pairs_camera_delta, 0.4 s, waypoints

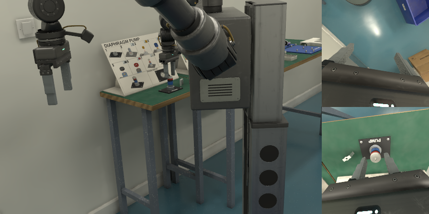R 48 -172 1935, 7 94 33, -61 30 -74, 46. L -250 -37 913, 7 94 33, -6 33 -94, 110. Base. Camera 563, -7 -94 -33

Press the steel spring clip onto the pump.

R: position x=+34 y=-33 z=+37 rotation rx=-0.6 ry=-8.4 rz=-2.9 grip=+4 | L: position x=+0 y=+0 z=-1 | base forward=+0 left=+0 turn_left=+0.0
